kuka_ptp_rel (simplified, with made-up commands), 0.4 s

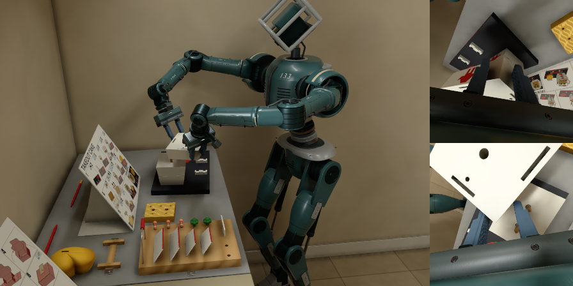R joints 104 33 -116 75 -46 73 111, 511 -133 213, -22 40 -89, 97 19 -16, 38. L joints 92 29 -96 79 -64 70 140, 516 55 212, -11 -45 -89, 99 5 -15, 36. Torso joints 437. Base. Camera 1109 1325 836, -43 -82 -38, -88 47 -2

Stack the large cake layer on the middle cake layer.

R: PTP_REL {A1 -2.38, A2 -0.04, A3 1.62, A4 -15.57, A5 0.00, A6 13.45, A7 -17.74}
R: GRIP(37.9)
L: PTP_REL {A1 2.19, A2 -9.32, A3 -1.01, A4 -2.39, A5 -2.40, A6 -4.89, A7 14.71}
L: GRIP(35.6)
